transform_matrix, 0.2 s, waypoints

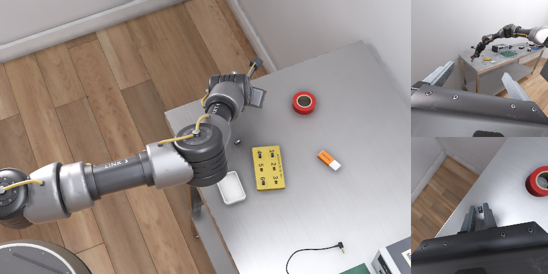R 659 -542 28, 54 2 -84, 4 -100 0, 18. L 432 106 301, 20 -98 -7, -96 -18 -22, 110. Camera -301 -853 1550, 45 21 -87, 38 -93 -3
right matrix: 0.838 0.045 0.544 0.659 0.038 -0.999 0.023 -0.542 0.545 0.001 -0.839 0.028; gripper: 0.018
left matrix: -0.203 -0.958 0.204 0.432 -0.111 -0.184 -0.977 0.106 0.973 -0.221 -0.069 0.301; gripper: 0.110

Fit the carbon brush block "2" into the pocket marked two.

right matrix: 0.838 0.044 0.544 0.658 0.038 -0.999 0.023 -0.542 0.544 0.001 -0.839 0.016
left matrix: -0.202 -0.958 0.203 0.432 -0.111 -0.184 -0.977 0.106 0.973 -0.220 -0.069 0.301
